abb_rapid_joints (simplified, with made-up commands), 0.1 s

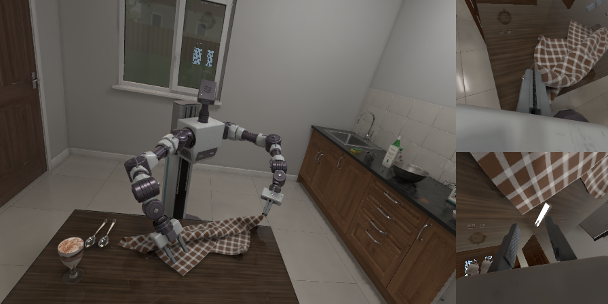R joints 68 71 -49 57 -77 7 -100, 561 -565 67, 50 26 -83, 3 95 32, 48. L joints 96 16 -110 74 -17 19 -91, 660 -110 111, 22 -78 -58, -96 -27 0, 2. Torso joints 580. Camera 1066 -1095 832, -54 75 -38, 76 63 18
T_ROB_R: MoveAbsJ [67.5,70.5,-48.9,56.9,-77.4,6.7,-99.9], v10, fine, tool0;
T_ROB_R: g_MoveTo 47.7;
T_ROB_L: MoveAbsJ [95.6,16.0,-110.2,73.7,-17.4,18.9,-90.7], v10, fine, tool0;
T_ROB_L: g_MoveTo 2.0;
Set_torso [579.9];

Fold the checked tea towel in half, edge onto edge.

T_ROB_R: MoveAbsJ [84.8,65.5,-71.7,49.7,-80.5,7.6,-118.5], v1000, fine, tool0;
T_ROB_L: MoveAbsJ [95.5,16.0,-110.2,73.7,-17.4,19.0,-90.8], v10, fine, tool0;
T_ROB_L: g_MoveTo 0.0;
